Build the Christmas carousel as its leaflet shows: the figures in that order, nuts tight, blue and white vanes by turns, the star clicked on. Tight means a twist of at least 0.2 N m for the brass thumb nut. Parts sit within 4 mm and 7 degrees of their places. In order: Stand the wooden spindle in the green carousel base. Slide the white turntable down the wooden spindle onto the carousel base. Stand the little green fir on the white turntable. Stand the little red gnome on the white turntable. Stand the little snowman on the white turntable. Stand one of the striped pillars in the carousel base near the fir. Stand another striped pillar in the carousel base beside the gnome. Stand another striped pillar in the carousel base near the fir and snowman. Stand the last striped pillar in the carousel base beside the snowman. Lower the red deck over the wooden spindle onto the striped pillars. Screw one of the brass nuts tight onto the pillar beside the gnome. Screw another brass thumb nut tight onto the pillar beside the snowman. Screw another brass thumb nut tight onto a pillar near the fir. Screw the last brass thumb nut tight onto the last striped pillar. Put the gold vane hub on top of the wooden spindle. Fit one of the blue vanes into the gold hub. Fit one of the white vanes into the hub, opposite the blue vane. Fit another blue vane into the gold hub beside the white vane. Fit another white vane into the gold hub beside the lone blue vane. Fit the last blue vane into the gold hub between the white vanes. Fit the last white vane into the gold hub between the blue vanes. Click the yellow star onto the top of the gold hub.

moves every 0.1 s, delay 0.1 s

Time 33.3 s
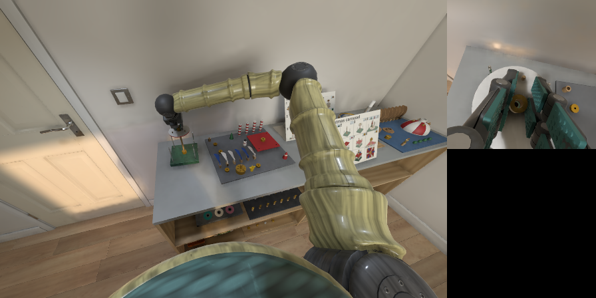C542 R440614418488579560598500519021e564544374 E479542

R500504499
R500502499
hold
hold
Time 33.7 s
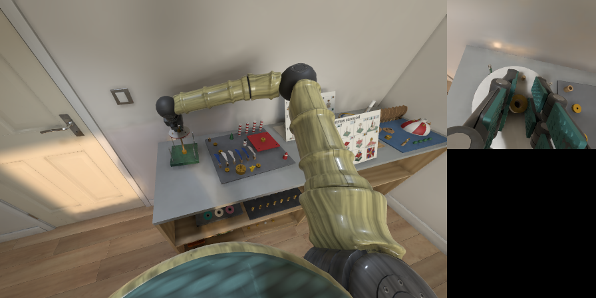C542 R440616418488579560598501519021e564545374 E479542

R500510500
R500521500
R500527500
R500527500e497515504
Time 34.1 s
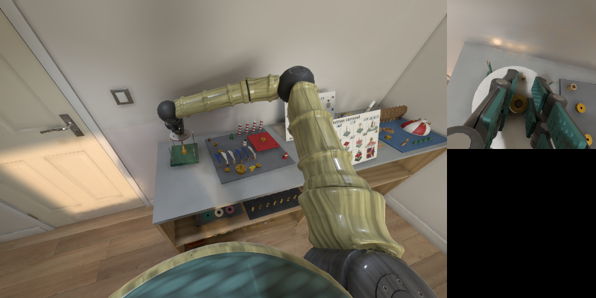C542 R440622418488579560598501519021e564547374 E479542

R500527499e497517504
R500527499e497514503
R500528499e496515503
R500527500e496515503
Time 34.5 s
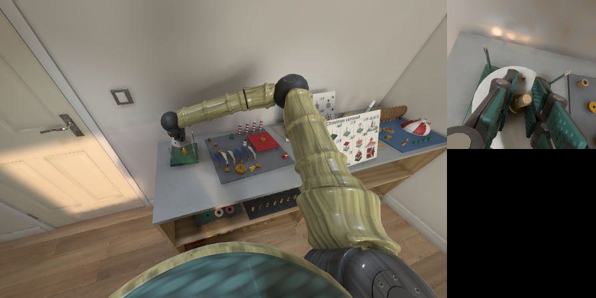C542 R440634418488579560598501519021e562553376 E479542

R500527500e496515503
R500527499e496516503
R500524499
R500521499
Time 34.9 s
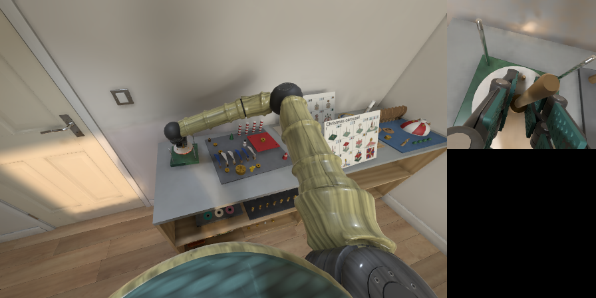C542 R440647418488579560598501519021e560561377 E479542

R500515499
R500509499
R500503500
hold
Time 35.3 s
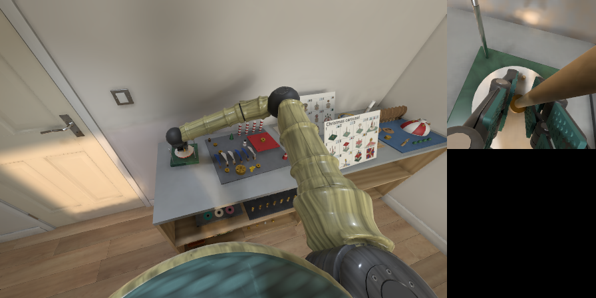C542 R440653418488579560598501519021e559564378 E479542

hold
R500500500500500500513
hold
hold
hold
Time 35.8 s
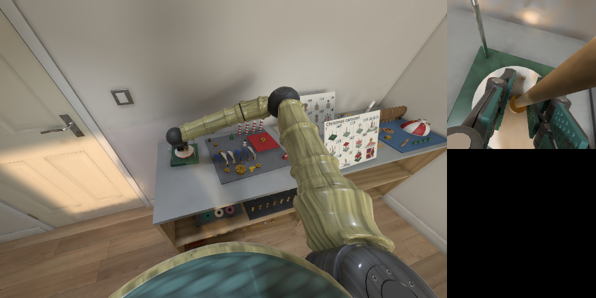C542 R440653418488579560598501519033e559564378 E479542

hold
R499499499
R501492494
R503481485
R506469477e511484497
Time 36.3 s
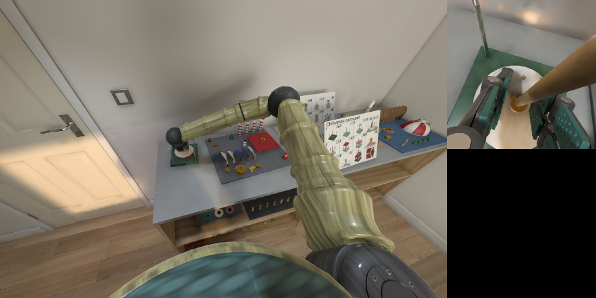C542 R441652417488579560598501519034e560563377 E479542

R510460473499501499500e514477495
R517456475497502499500e519473493
R524456479495503499500e526474492
R533464490493505498508e532481492
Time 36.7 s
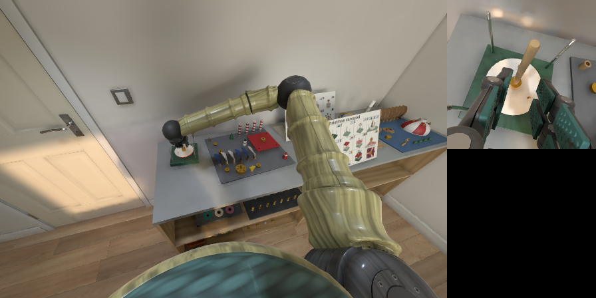C542 R445635406489580559598501518034e566553375 E479542

R542477507490506498500e537488491
R545491522488507498500e538498492
R544501531488508499500e533507494
R542509535488508499500e529511495
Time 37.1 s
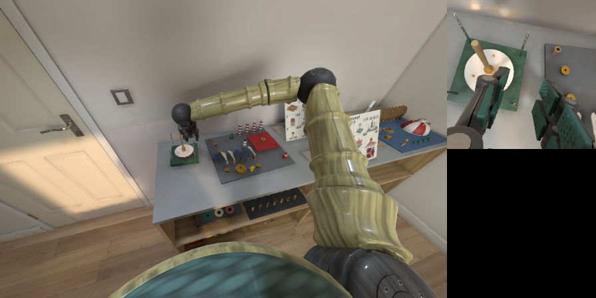C542 R464624409496588547600500509042e585549371 E479542

R540512536489507499500e524512496
R540513537490507499500e521511496
R539513537490507500500e517512497
R539513537490506500500e514514498
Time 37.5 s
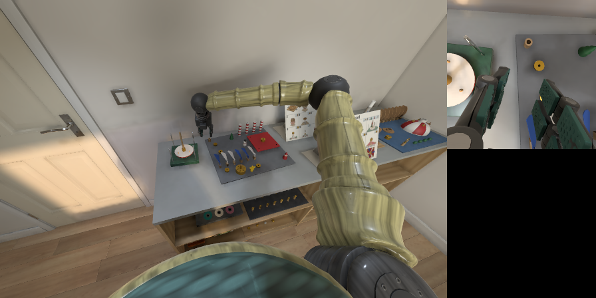C542 R480629424500594534600500499042e593553370 E479542

R539512536490507500500
R538514535490507501500
R538514536491507501500
R537515536491506501500
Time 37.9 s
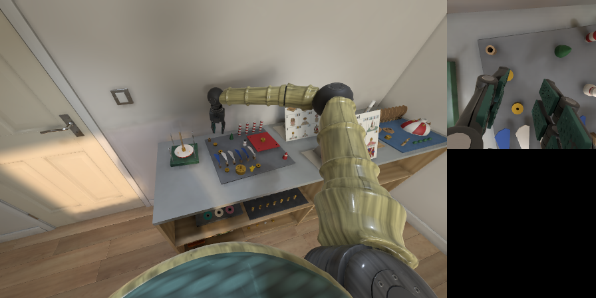C542 R497635440502598518599500489042e598559369 E479542

R535516534491506501500
R531518529492506501500
R524519522494504501500
R516517515497503500500
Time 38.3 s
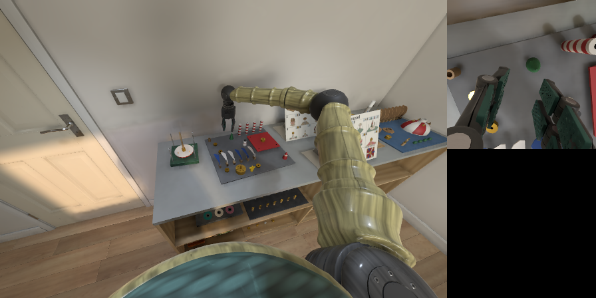C542 R513642455500600503598500480042e597565370 E479542

R507514507
R502509502500500500500
hold
hold
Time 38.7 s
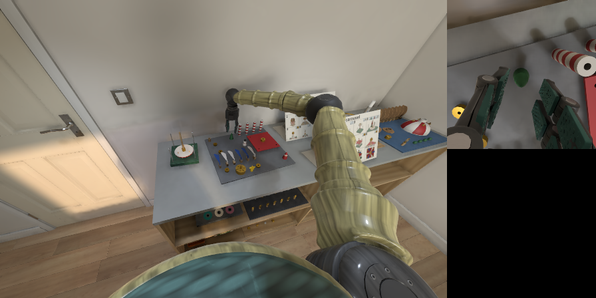C542 R517649459500600500597500477042e596569371 E479542

R499500499
hold
hold
hold
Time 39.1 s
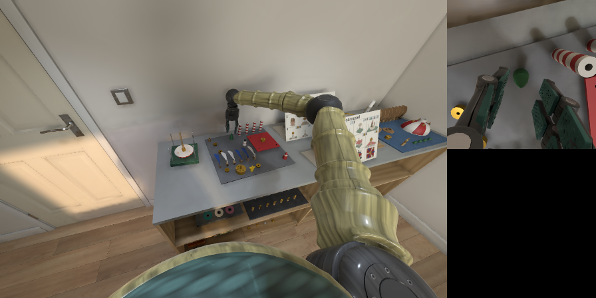C542 R517649459500600500597500477042e596569371 E479542

R499499500
hold
R499499499
R499499499
hold
R499501500
R500509499e500508501
R500519499
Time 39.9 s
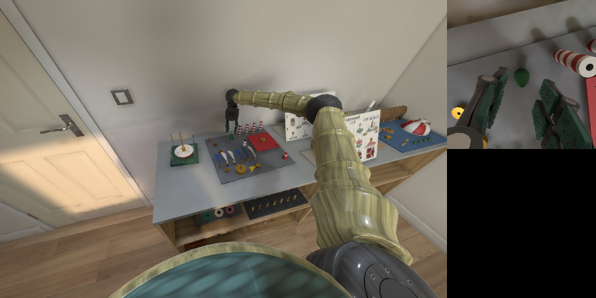C542 R517650459500600500597500477042e596570371 E479542

R500524500
R499523500
R499518499
R500511499
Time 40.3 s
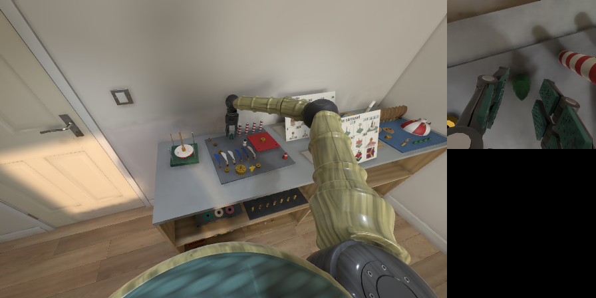C542 R517659459500600500597500477042e595574372 E479542

R500505499
hold
R500500500
R500499500500500500475
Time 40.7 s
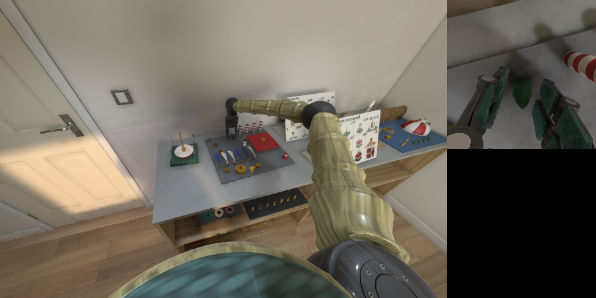C542 R517662459500600500597500477042e594575372 E479542

hold
hold
hold
hold
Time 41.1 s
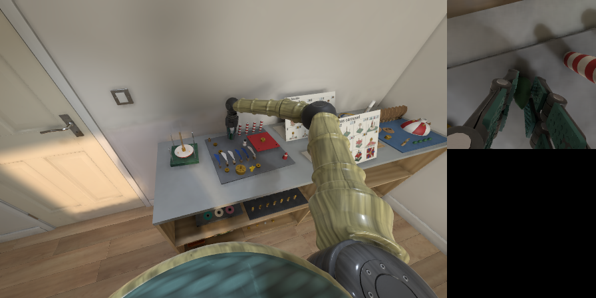C542 R517662459500600500597500477020e594575372 E479542

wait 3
R499496499
R498482499
R496466498
R490455496501499500500
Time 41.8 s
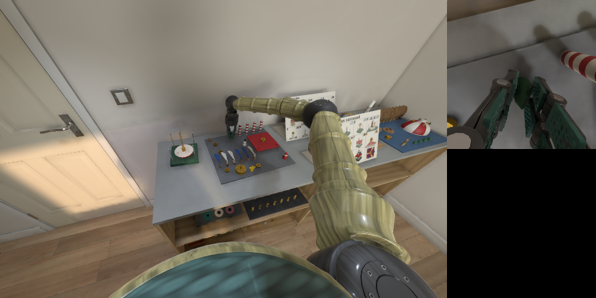C542 R517657459500600500597500477020e595574372 E479542

R483451493500497500500
R474453490500496500500
R466459487500495499500
R460467484499494499500
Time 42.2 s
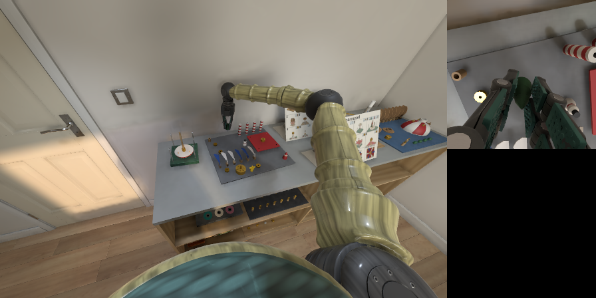C542 R508637455500600501598501482020e594564371 E479542

R456473483499494500500
R453481481500493500500e475494506
R451485480500492500500
R450489480500492500500
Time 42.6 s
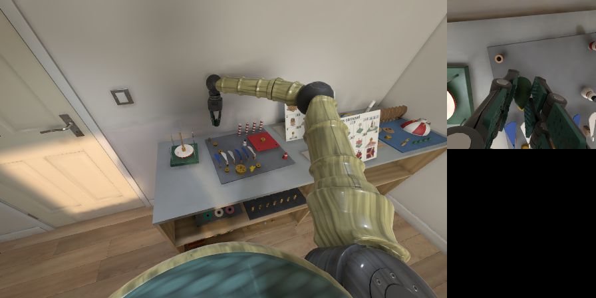C542 R489626448500600500600500492020e584558373 E479542

R449489480500493500500
R449490480500493500500
R450491480500492500500
R450497480500492501500
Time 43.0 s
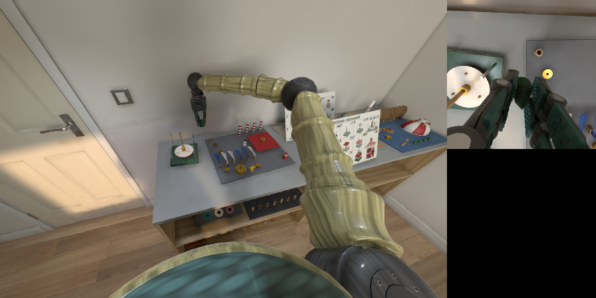C542 R467622439501600500600499504020e570556376 E479542

R450504480500493501500
R455514482500493500500
R462523484500494500500
R472532488500496500500
